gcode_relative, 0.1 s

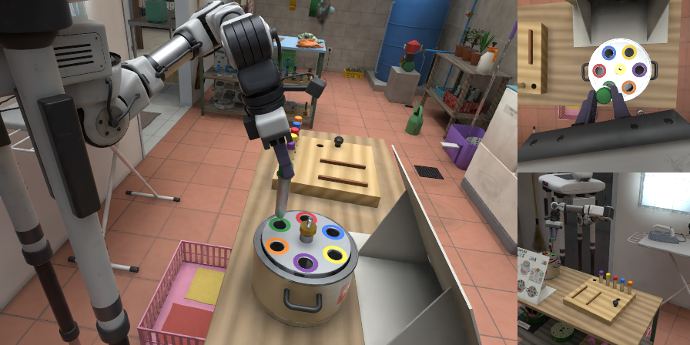R 403 -343 273, 24 -27 -93, -76 -65 -1, 26. Base. Camera -50 -595 570, 70 48 -52, 60 -80 7

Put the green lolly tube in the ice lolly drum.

G91 G1 X-0.4 Y0.2 Z-1.4 A0.0 B0.2 C-0.7 S16.0
